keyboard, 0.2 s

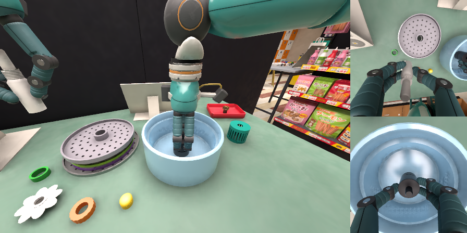R 18 196 230, 0 100 0, -5 0 -100, 35, tips 0 -27 145, 12 24 146, -12 26 147. L -234 56 180, 0 100 1, 98 0 20, 11, tips 0 14 144, 12 -13 146, -12 -14 146. Base. Head -11 30. Camera 249, 0 50 87, 100 0 0

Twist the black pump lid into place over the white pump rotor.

R> e23 x15 L> x10
